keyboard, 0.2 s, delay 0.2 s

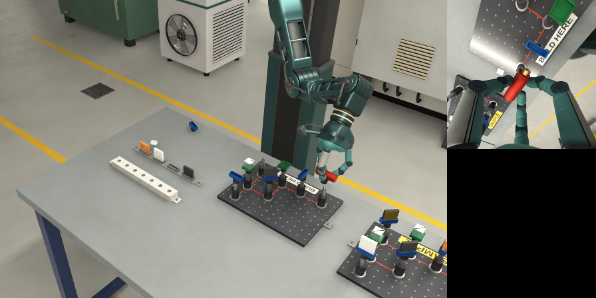R 309 787 985, -4 100 -5, 63 7 77, 25, tips 0 -26 153, 16 9 151, -15 9 152. Base. Camera 1768, 1 59 81, 100 -2 0

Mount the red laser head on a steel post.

> f1 x15
